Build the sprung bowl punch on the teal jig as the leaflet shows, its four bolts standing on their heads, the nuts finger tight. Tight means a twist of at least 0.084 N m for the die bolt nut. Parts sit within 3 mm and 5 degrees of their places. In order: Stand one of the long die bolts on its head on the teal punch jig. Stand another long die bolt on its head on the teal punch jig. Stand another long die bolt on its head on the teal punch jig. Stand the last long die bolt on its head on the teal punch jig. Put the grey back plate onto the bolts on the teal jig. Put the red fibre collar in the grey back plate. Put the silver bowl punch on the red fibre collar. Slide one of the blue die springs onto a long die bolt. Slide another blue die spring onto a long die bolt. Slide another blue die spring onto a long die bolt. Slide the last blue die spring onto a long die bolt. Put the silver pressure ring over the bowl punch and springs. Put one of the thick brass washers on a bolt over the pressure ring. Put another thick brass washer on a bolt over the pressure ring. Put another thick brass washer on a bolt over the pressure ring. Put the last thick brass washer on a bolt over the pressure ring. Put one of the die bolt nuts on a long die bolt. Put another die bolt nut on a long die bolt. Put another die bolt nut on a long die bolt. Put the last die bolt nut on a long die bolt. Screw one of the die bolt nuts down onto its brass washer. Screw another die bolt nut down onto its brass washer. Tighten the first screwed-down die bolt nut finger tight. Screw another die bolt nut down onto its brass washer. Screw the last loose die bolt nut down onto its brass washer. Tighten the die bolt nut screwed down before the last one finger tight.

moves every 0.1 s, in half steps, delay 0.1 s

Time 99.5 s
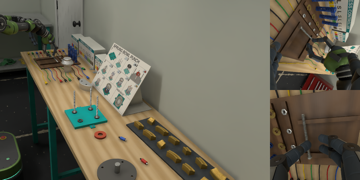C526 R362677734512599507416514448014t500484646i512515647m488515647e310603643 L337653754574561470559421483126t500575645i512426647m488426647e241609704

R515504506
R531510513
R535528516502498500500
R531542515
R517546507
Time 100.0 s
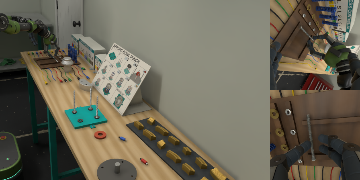C526 R366680736512599507416514448014t500484646i512515647m488515647e313601648 L337653754574561470559421483126t500575645i512426647m488426647e241609704

R507536503
R500522498
hold
hold
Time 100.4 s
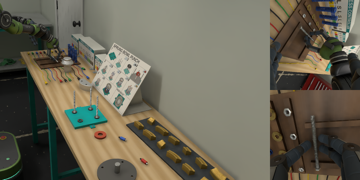C526 R368687737512599508416514447014t500484646i512515647m488515647e315600650 L337653754574561470559421483126t500575645i512426647m488426647e241609703

hold
hold
Rt500505500i500495500m500495500
hold
Rt500505500i500494500m500495500
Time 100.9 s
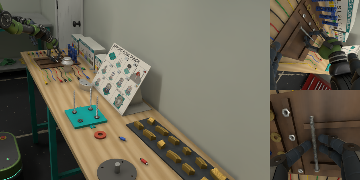C526 R368687737512599508416514447010t500486646i512513647m488513647e315600651 L337653754574561470559421483126t500575645i512426647m488426647e241609704

Rt500505500i500494500m500494500
Rt500502499i500498499m500499499
Rt500507496i500495497m500495497
Rt500513493i500491495m500491495
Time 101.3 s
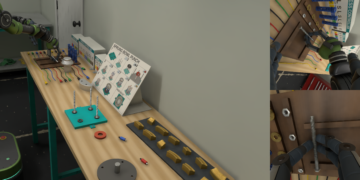C526 R368687737512599508416514447005t500488646i512510647m488510647e315600650 L337653754574561470559421483126t500575645i512426647m488426647e241609703

Rt500516492i500488494m500487494
hold
hold
R500476498
R500452498
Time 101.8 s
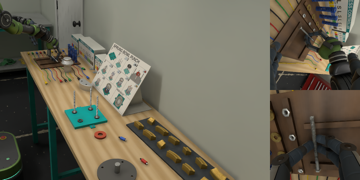C526 R368687737512599508416514447002t500490644i512509646m488510646e315600650 L337653754574561470559421483126t500575645i512426647m488426647e241609703

R500418498
R499398496
R499384496
R497386496
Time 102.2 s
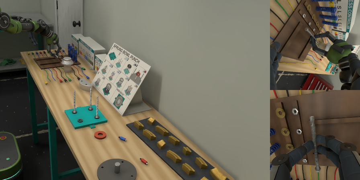C526 R368673737512599508416515447002t500490644i512509646m488510646e312602645 L337653754574561470559421483126t500575645i512426647m488426647e241609703

R498404498
R498430498
R500460498
hold
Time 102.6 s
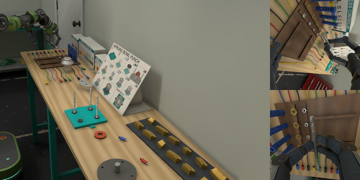C526 R368658737512599508416514447002t500490644i512509646m488510646e312603644 L337653754574561470559421483126t500575645i512426647m488426647e241609704

hold
hold
hold
B500498500
B500494500
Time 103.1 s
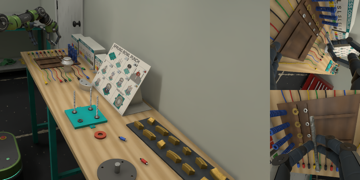C526 R368657737512599508416514447002t500490644i512509646m488510646e312603644 L337653754574561470559421483126t500575645i512426647m488426647e241609703

R499498496 B500488500
B501481500
R501498492500500502500 B501473500
B501466500
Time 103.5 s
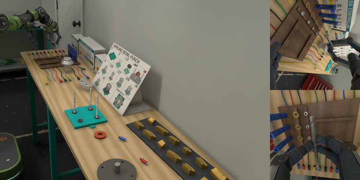C526 R371657733512599508416514447002t500490644i512509646m488510646e316603637 L340653750574561470559421484126t500575645i512426647m488426647e245609697

B501461500
B502456500
B502450500
B502445500
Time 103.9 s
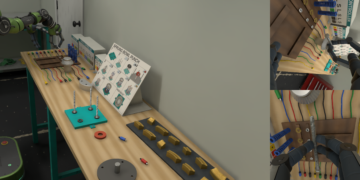C526 R380657717511599508416514447002t500490644i512509646m488510646e325603622 L349653734574561470559421483126t500575645i512426647m488426647e254609681

B502440500
B502437500
Rt500513494 B502433500
B502430500
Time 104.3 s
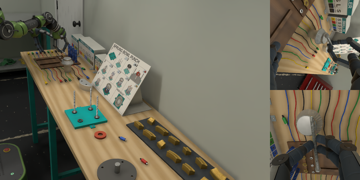C526 R393657696511599508416514447002t500490644i512509646m488510646e339603600 L362653713574561470559421483126t500575645i512426647m488426647e268609659

B503427500
B503426500
B503425499
B502424499
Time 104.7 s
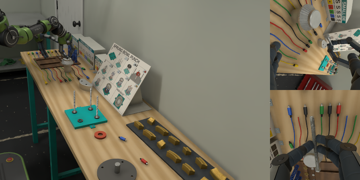C526 R409657670511599508416514447002t500490645i512509646m488509646e355603573 L378653687574561470559421483126t500575645i512426647m488426647e284609633

B502424500
B502425500
B503426500
R500498498 B503428500
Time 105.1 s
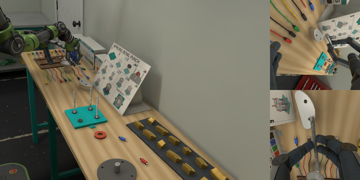C526 R425657642511599508416514447002t500490645i512509646m488509646e371603546 L395653659573561470559421483126t500575645i512426647m488426647e300609606

B502431500
B502434500
B502438500
B502442500
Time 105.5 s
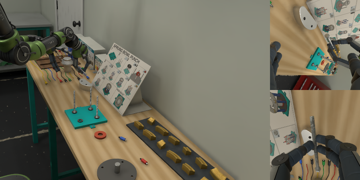C526 R441657618511599508416514447002t500490645i512509646m488509646e386603523 L410653635573561470559421483126t500575645i512426647m488426647e315609582

B502447500
B502451500
B501457500
B501463500
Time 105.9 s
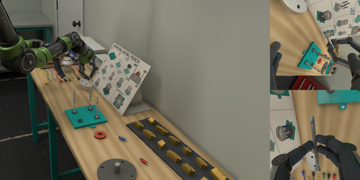C526 R452657599511599508416514447002t500490645i512509646m488509646e397603505 L421653616573561470559421483126t500575645i512426647m488426647e325609564

B501470500
B501476500
B501483500
B501489500
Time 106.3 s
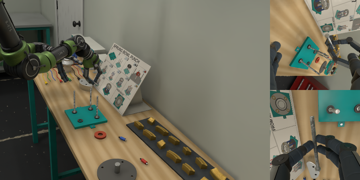C526 R458657588511599508416514447002t500490645i512509646m488509646e402603496 L427653605573561470559421483126t500575645i512426647m488426647e331609555

hold
hold
hold
hold
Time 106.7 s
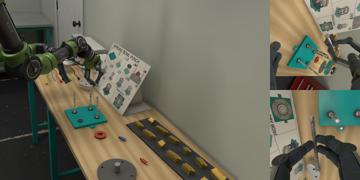C526 R459657587511599508416514447002t500490645i512509646m488509646e403603495 L428653604573561470559421483126t500575645i512426647m488426647e332609554

hold
hold
R501496496
R499486494503504508500
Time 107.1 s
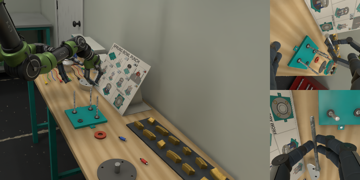C526 R459657588511599508416514447002t500490645i512509646m488509646e403603495 L428653604573561470559421483126t500575645i512426647m488426647e332609554

R498472490507508515500
R497458484511516527500
R498448478512522534500
R498444474516528544500
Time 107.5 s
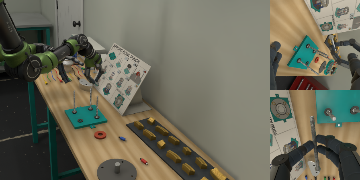C526 R458652586502599511412507453002t500490645i512509646m488509646e404603494 L428653605574561470559421483126t500575645i512426647m488426647e332609554

R497444468517532552500
R496448466520536557500
R496452464518540558500
R496456466518542558500
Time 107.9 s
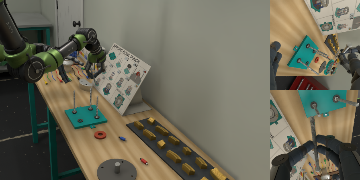C526 R457643582476594524406483470002t500490645i512509646m488509646e408603491 L428653604573561470559421483126t500575645i512426647m488426647e332609554

R496462466516542558500
R494466466516542558500
R494472465514542558500
R494476465514544556500
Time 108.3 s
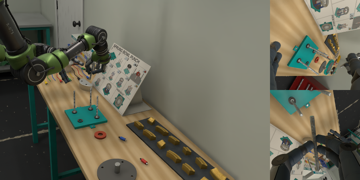C526 R456636577454579542412454490002t500490645i512509646m488509646e411603487 L428653604573561470559421483126t500575645i512426647m488426647e332609554

R494480465514544556500
R492482467512544557500
R492484467512544557500
R490490467510544557500
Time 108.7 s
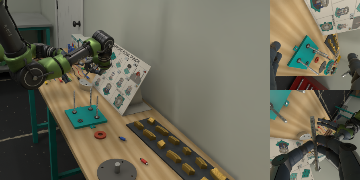C526 R455633572445557561432427507002t500490645i512509646m488509646e410605481 L428653604573561470559421483126t500575645i512426647m488426647e332609554

R490494467510546557500
R490496467510546557500
R491498469509542553500
R492500477506530537500
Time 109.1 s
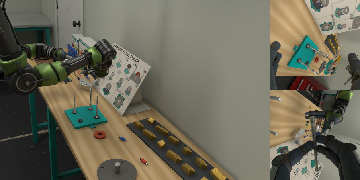C526 R454631567449535578463408516002t500490645i512509646m488509646e406607475 L428653604573561470559421483126t500575645i512426647m488426647e332609554

hold
hold
R500500498500500502500
hold
